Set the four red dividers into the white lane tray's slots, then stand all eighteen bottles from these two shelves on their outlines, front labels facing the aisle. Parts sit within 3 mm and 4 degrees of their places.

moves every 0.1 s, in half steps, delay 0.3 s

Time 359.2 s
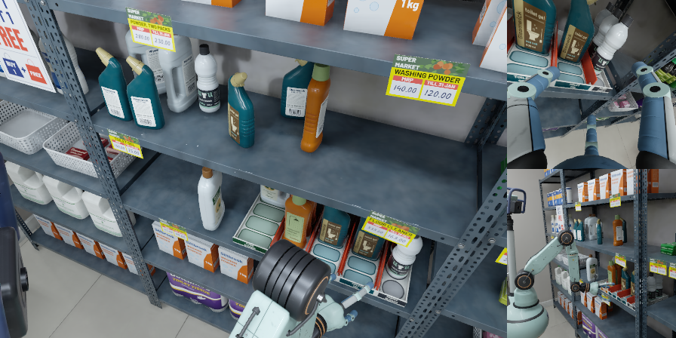C543 R563735379570525567569501428114t500439649i559534651m443533651e512633332

Rt500494499i491495498m509495498
Rt500494499i492495497m507496497
Rt500494499i493496497m506497497
Rt500494499i493496497m506497497
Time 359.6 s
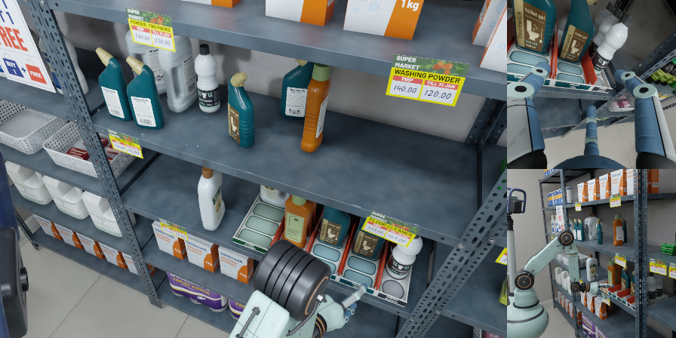C543 R563735379570525567569501428094t500425648i540523652m462522652e512633332

Rt500494499i494496497m505497497
R502500504t500496499
R512504519
R524508535i499500499
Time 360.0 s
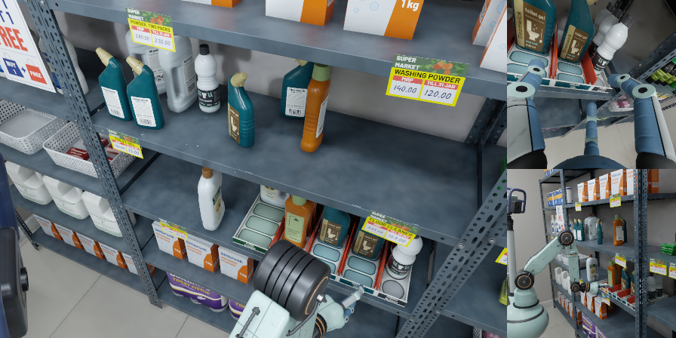C543 R563735379570525567569501428085t500418646i531518649m471517649e512633332

R533512548498502500500
R538514556
R540514561
R540514559
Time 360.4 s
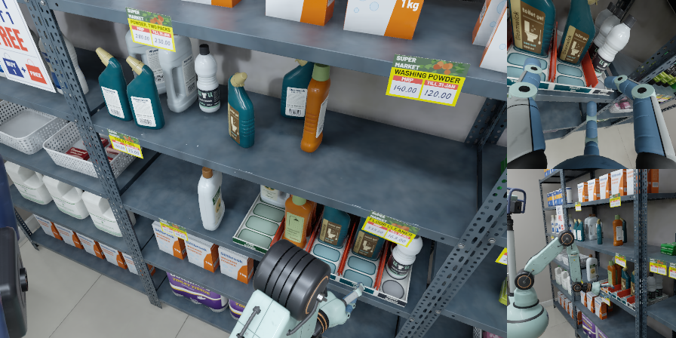C543 R566736383570524567569501428082t500414646i526515647m474515647e512635333

R538512556
R536512554
R535512550
R531512546
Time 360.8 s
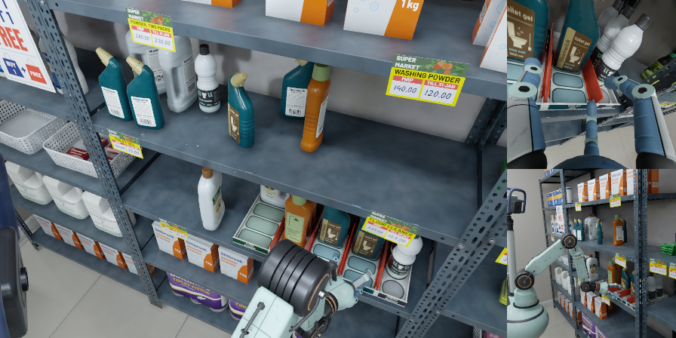C543 R575739396571525566568500427082t500414645i526515646m474515647e514640336

R528510541
R526508539
R524508535
R523504531
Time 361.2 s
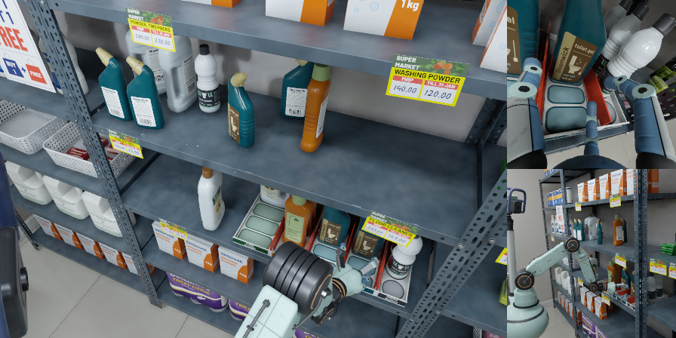C543 R583741408571525566568500427082t500414645i526515646m474515647e516647340

R519502526
R516502520
R507502511
hold
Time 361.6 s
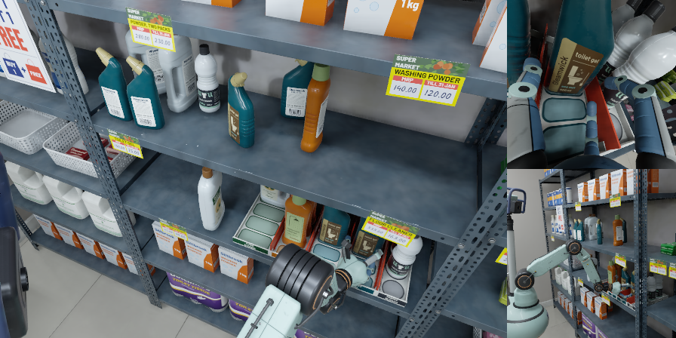C543 R588743416571525566568500427082t500414645i526515646m474515647e518651342

R500500500
hold
hold
hold
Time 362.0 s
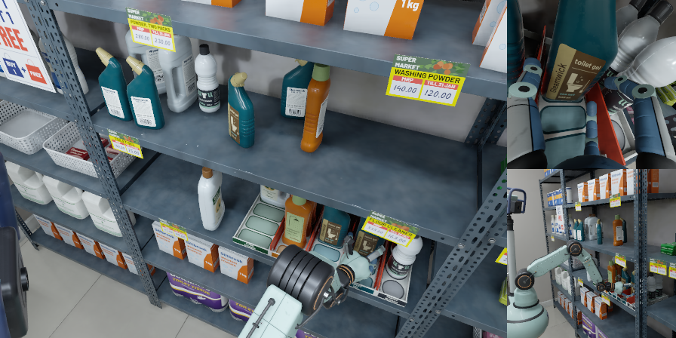C543 R590743418571525566568500427082t500414645i526515646m474515647e518653343

hold
R504500498
R508500499
R510500497
R510500497
R508500499
Rt500497499
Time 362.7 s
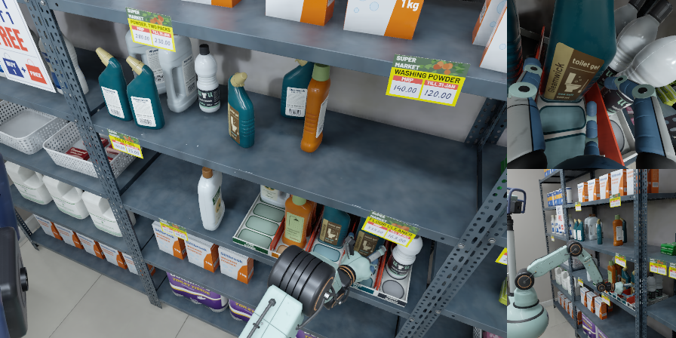C543 R591743418571525566568500427082t500414645i526515646m474515647e519653343

Rt500494497
R502500500t500493497
Rt500501500
Rt500506502
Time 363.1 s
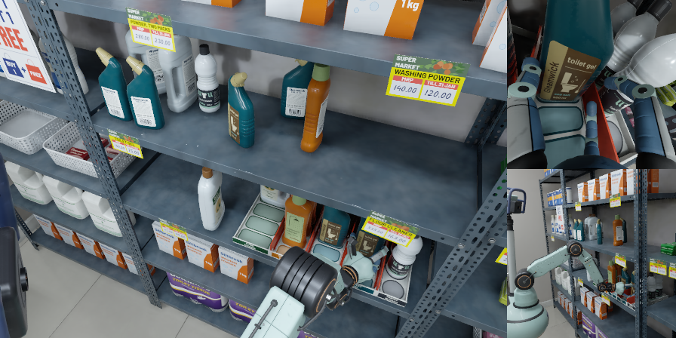C543 R593743418571525566569500427083t500412645i526515646m474515647e519654342

R494500501t500508503
R490500503t500503501
R492498501
hold
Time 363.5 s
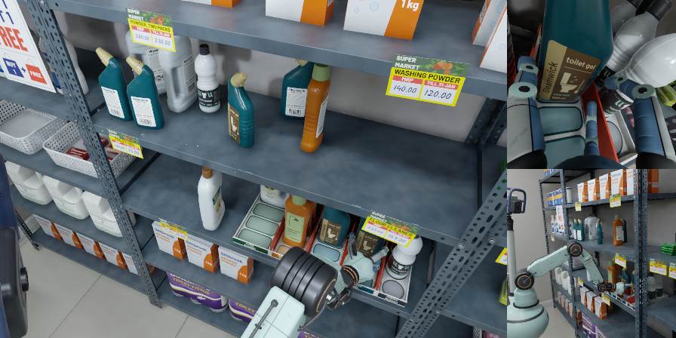C543 R593743418571525566568500427084t500410644i526515646m474515647e520654342

R500500500
hold
R496500498
R479496486
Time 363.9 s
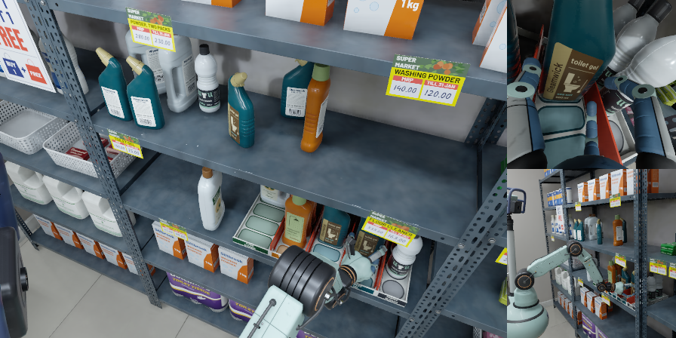C543 R591743418571525566568500427082t500413645i526515646m474515647e519653342

R459490473500502500500
R439476471
R424460478500502500500
R417446485500504500500
R415440491
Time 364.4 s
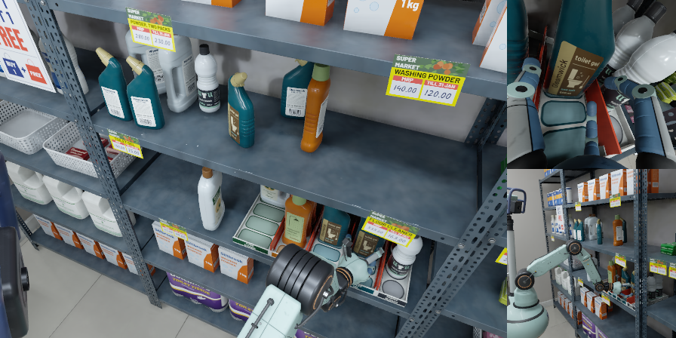C543 R587742415571525566568500427082t500413645i526515646m474515647e517650342

R414438495500504500500
R414434497500504500500
R416434497500504500500
R416436497500504500500
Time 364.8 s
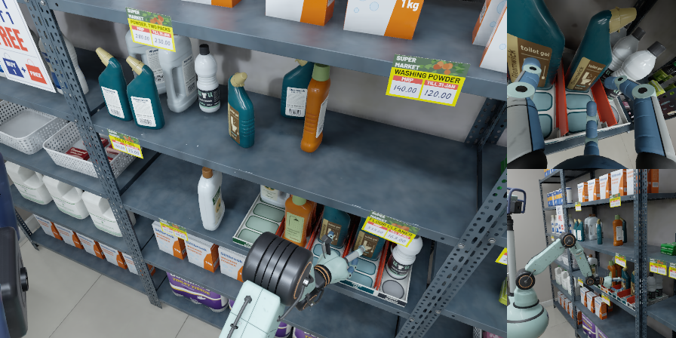C543 R569731411572525565567500426082t500413645i526515646m474515647e505637340

R418438497500504500500
R418436499
R416434499500504500500
R414434497
